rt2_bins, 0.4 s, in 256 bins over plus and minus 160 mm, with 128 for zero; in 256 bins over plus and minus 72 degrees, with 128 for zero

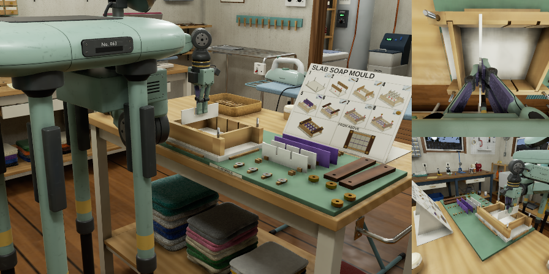R 590 123 968, 1 0 -100, -10 -100 0, 3. Base. Camera -531 -917 1354, 71 64 -31, 67 -74 1

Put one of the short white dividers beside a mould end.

0 128 128 122 128 128 128 254 128 128 128
